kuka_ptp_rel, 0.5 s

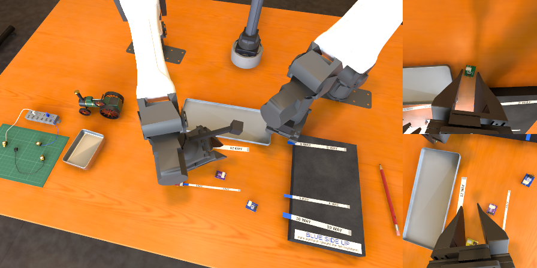R joints 29 41 77 64 60 89, 377 17 43, -26 42 -87, 86 50 -2, 31. L joints 36 1 129 50 90 26, 217 163 12, -1 1 -100, 16 99 0, 30. Camera 651 56 620, -46 -15 -87, -30 95 -1

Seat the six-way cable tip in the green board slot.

L: PTP_REL {A1 0.00, A2 -0.12, A3 0.11, A4 -0.16, A5 -0.11, A6 -0.02}
L: GRIP(14.8)
